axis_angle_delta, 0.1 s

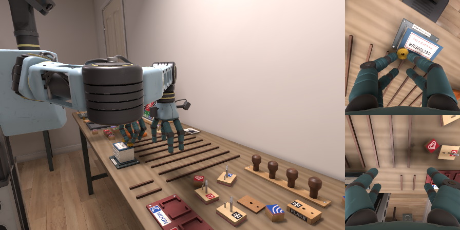R 392 -272 126, -1 1 -100, 0 -100 -1, 94, tips 19 -55 131, 19 55 131, -19 55 131, -19 -55 131. L 346 -78 99, 1 0 -100, -43 90 0, 17, tips 18 16 131, 19 -17 131, -19 -16 131, -19 16 131. Base. Camera 90 -822 357, 50 84 -22, 85 -52 -4

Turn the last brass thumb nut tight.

right position: 0.0 0.0 0.0; rotation: -1.00 -0.01 -0.02 0.1; gripper: 9.4; thumb: 0.0 0.0 0.0; index: 0.0 0.0 0.0; middle: 0.0 0.0 0.0; ring: 0.0 0.0 0.0
left position: -0.7 0.8 0.1; rotation: 0.00 0.00 1.00 34.8; gripper: 0.7; thumb: 0.0 -0.5 0.0; index: 0.0 0.5 0.0; middle: 0.0 0.4 0.0; ring: 0.0 -0.4 0.0
base: 0.0 0.0 0.0
